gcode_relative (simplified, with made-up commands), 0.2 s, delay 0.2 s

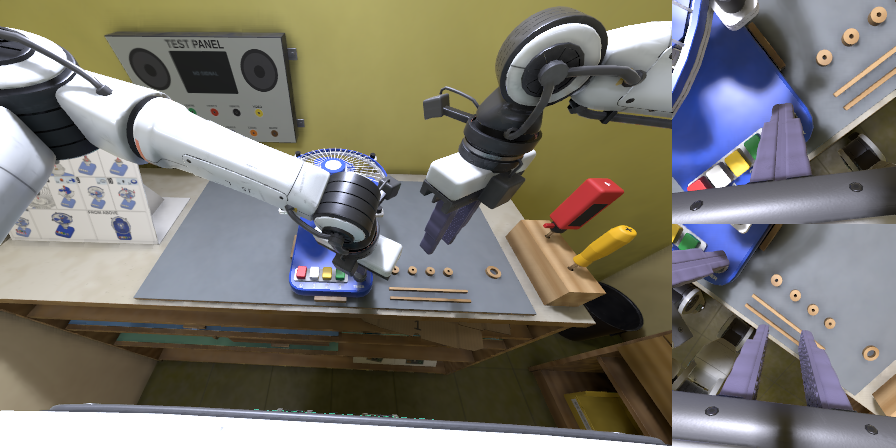R 386 -163 177, 1 0 -100, 50 -87 0, 33. L 389 -42 71, 27 -15 -95, -50 -87 0, 0. Camera 147 3 488, 65 3 -76, 4 -100 0

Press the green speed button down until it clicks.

T1 G91 G1 X0.0 Y0.6 Z0.0
T2 G91 G1 X-2.1 Y20.3 Z0.1
